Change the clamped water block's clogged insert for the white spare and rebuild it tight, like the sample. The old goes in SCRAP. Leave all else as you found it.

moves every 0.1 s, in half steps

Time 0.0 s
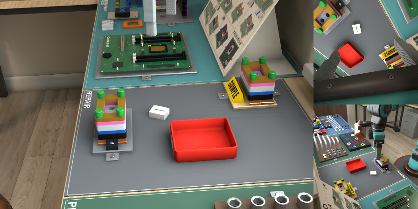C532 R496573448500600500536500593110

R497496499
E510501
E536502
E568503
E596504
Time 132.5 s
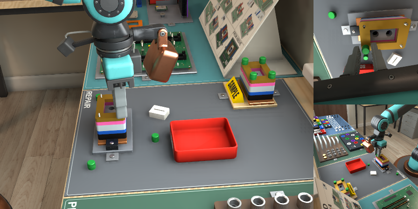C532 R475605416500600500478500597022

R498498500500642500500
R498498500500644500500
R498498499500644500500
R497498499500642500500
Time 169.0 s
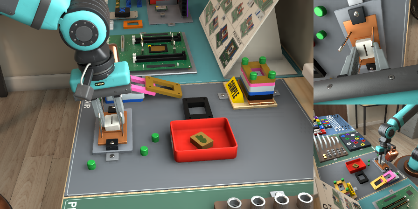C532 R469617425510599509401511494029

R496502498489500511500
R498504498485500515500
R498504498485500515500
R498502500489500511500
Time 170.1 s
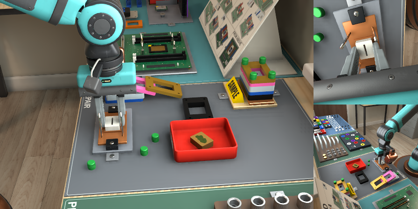C532 R469618425500600500400500494029

hold
R498498500500500500540
R498498500500500500540
R498498500500500500540
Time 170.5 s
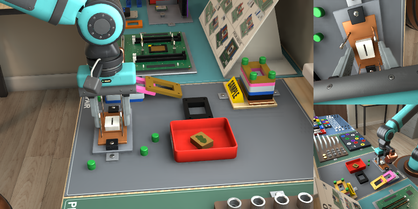C532 R469618425500600500400500494050

R498498498500500500524
hold
hold
hold
R498496500
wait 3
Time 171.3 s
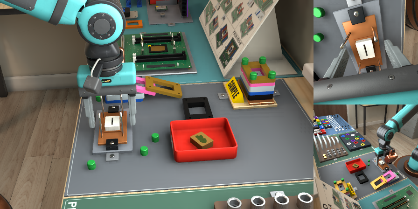C532 R469618425500600500400500494074

R498466500
R498434500
R498408500
R508406502
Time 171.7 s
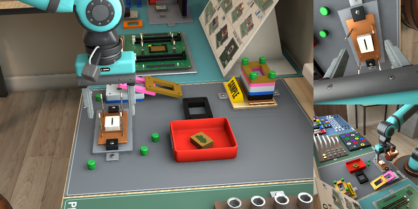C532 R469610425500600500400500494074

R563430520
R624460540
R657488550
R657498552
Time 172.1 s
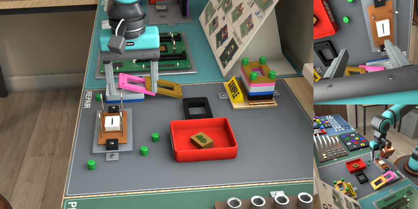C532 R484601430500600500400500494074

R645500547
R636504544
R616530537
R590558529
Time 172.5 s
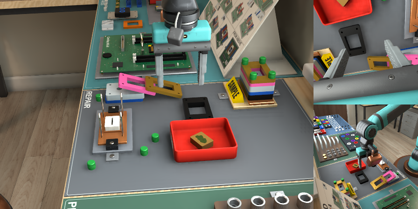C532 R505602436500600500400500494074

R555574517
R526572508
R508548502
R500522500
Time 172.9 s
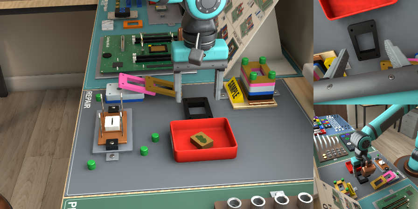C532 R515615439500600500400500494074

hold
hold
hold
R498516498
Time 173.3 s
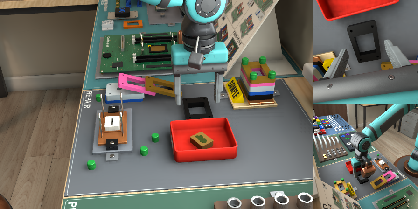C532 R515616440500600500400500494074

R498532498
R498538498
R498530500
R498518500
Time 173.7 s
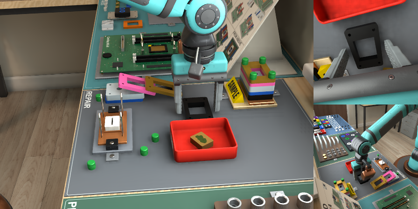C532 R515622439500600500400500494074

hold
hold
hold
hold
R498496498500502500460
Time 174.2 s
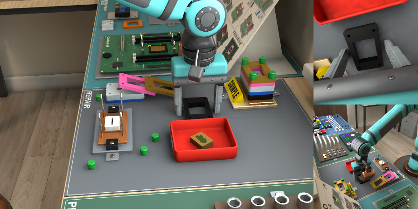C532 R515623439500600500400500494074

R498496498500502500460
R498496500500500500460
R498496500500500500490
R498496500500500500490
R498496498500500500490
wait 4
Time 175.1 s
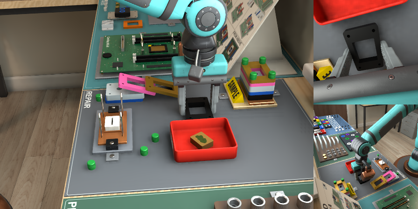C532 R515622439500600500400500494057

hold
R496466500
R498432500
R498396500
R492386498
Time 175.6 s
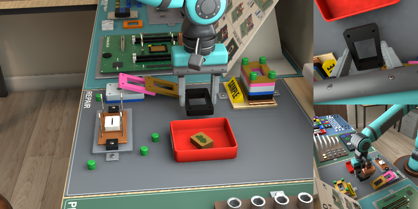C532 R515614439500600500400500494057

R459404486
R419432473
R390464464
R378482461
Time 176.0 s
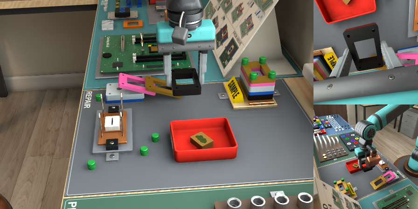C532 R505601436500600500400500494057

R376494459500500500500
R376498459
R376498459
R380498461
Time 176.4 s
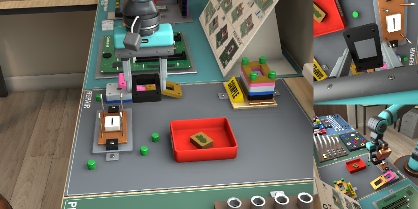C532 R485601430501600500400501494057

R396502466
R415506473
R447506483
hold
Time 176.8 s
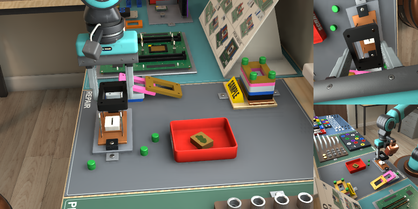C532 R470602425500600500400500494057

hold
hold
hold
R498502500
R498506500
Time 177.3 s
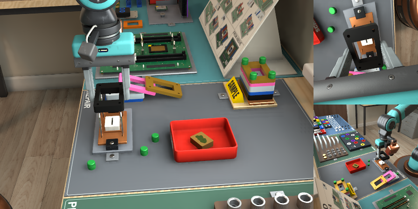C532 R469602424500600500400500494057

R498510500
R498510500
R498508500
R498506500
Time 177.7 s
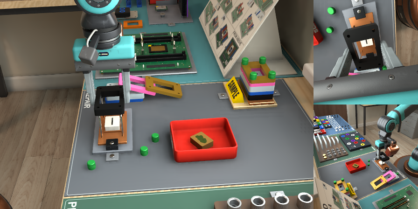C532 R469604425500600500400500494057

R498504500
hold
hold
hold
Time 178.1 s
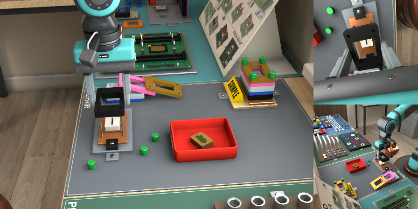C532 R469605425500600500400500494057

R498518498
R498538498
R498556500
R498560500
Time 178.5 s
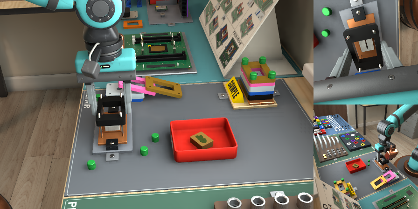C532 R469612425500600500400500494057

R496552500
R498540500
R498524500
hold
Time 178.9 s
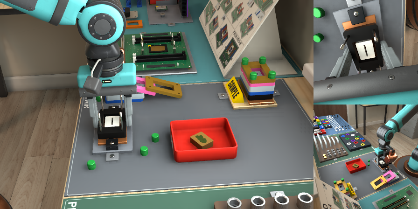C532 R469619425500600500400500494057

hold
hold
R498498498500498500515
hold
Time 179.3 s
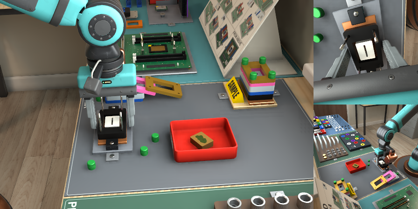C532 R469619425500600500400500494072

hold
hold
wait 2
R498468500
R498438500
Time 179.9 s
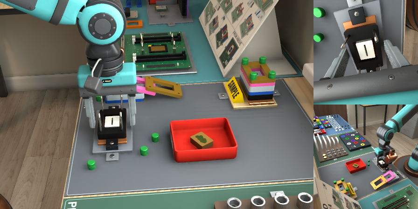C532 R469617425500600500400500494072

R498408500
R502398504500506498500
R526418530496530500500
R551448559488558501500
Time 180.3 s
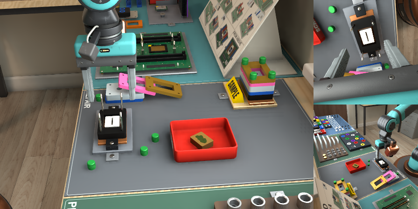C532 R471602427500600499400500502072

R571480581484578504500
R577494589482588505500
R575498589483590505500
R572498590484590508500
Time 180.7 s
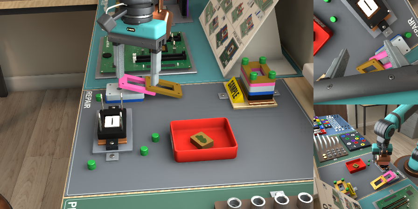C532 R484601441494599490413500550072

R572500589485590510500
R571502590486590512500
R566516586489590515500
R556530579491590516500
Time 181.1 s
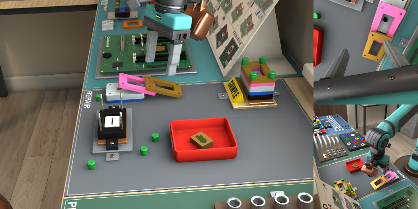C532 R496602456481597488449500586072

R535546555493592517500
R515550532494586517500
R502536511497562514500
hold
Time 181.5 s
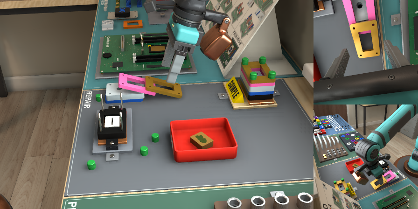C532 R499610462468595497491500600072

R496504500500512502500
R496498500
hold
hold
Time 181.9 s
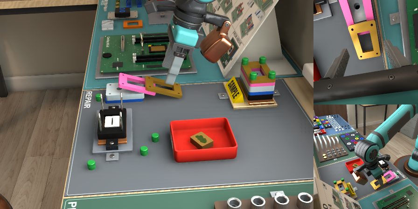C532 R499610462468595497494501600072

R494508500
R490520499
R486530499
R486534497
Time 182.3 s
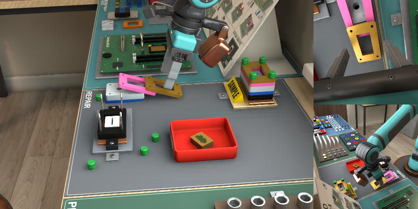C532 R498614462468595497494501600072

R486530497
R490522497
R492514500
R494510500
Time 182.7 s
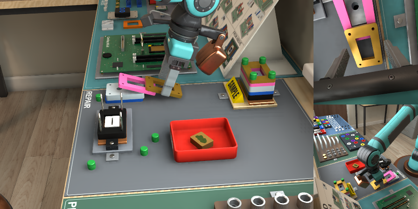C532 R496618462468595497494501600072

hold
hold
hold
hold
R498496498500500500460
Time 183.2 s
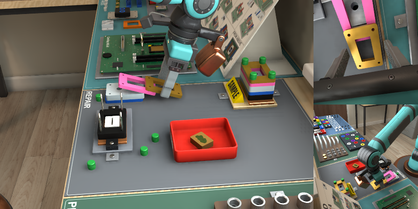C532 R496619462468595497494501600072

R498496498500500500460
R498496498500500500460
R498498500500500500490
R498498500500500500490
R498498500500500500490
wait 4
R498494500
R498492500
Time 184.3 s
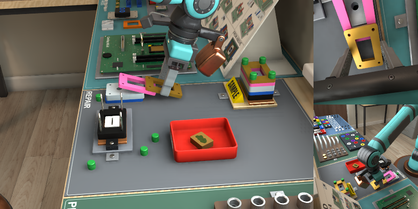C532 R496619462468595497494501600057

R498486498
R496482498
R496480498500500496500
R498478500501500490500
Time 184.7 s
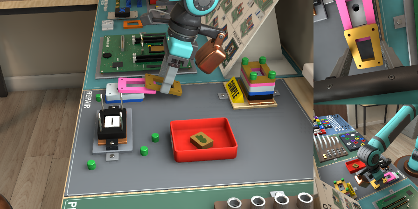C532 R496617462468595497494501600057

R498476500501500480500
R498474500504500470500
R498474500504500462500
R496474500503500458500
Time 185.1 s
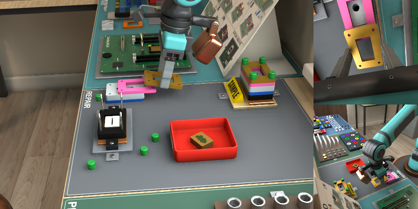C532 R496613462482598499494500600057

R498480498502500464500
R496486500502500472500
hold
R498494500500500492500
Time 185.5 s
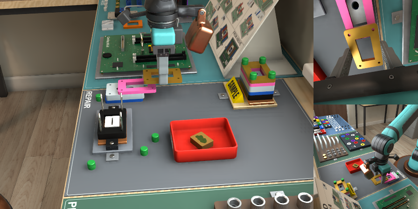C532 R496611462499600500494500600057

hold
hold
hold
R470498496
R442500495
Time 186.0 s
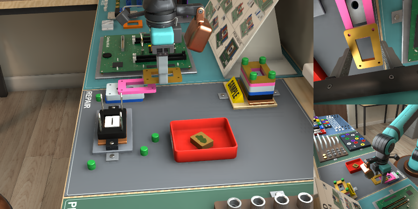C532 R495611462500600500494500600057

R414504491
R408506491
R432514492
R462520496
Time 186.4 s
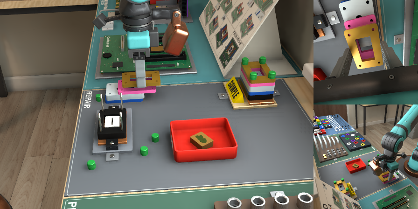C532 R482613461500600500494500600057

R486516499
hold
hold
hold
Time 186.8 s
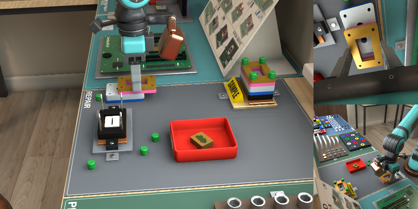C532 R480615461500600499494501600057

R498498498500500500510
R498498498500500500509
hold
R498498500
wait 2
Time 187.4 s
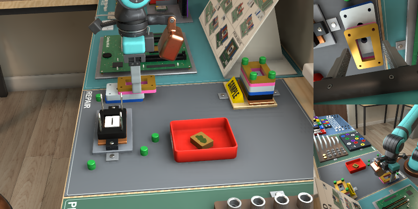C532 R480615461500600499494501600066

R498502500
R498506500
R498508500
R498506498
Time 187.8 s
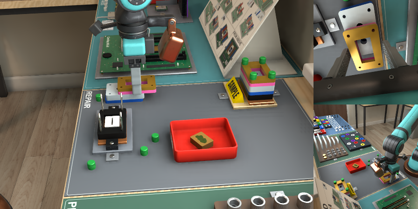C532 R480617461500600499494501600066

hold
R498500498
hold
hold
R498496500500500500460
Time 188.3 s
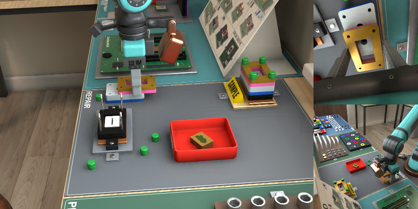C532 R480617460500600499494501600066

R498496500500500500460
R498496500500500500460
R498498500500500500490
R498496500500500500490
R498496500500500500490
hold
hold
R498498498
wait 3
R498494500
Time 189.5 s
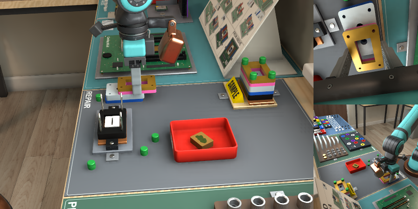C532 R480617461500600499494501600057

R496492500
R486490499
R474490496
R464492496
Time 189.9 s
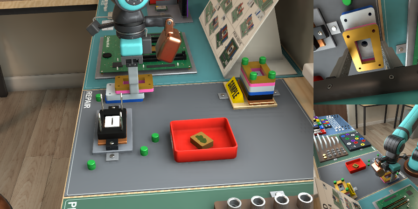C532 R478616460500600499494501600057

R462494496
R468500496
R478502497
R488502499
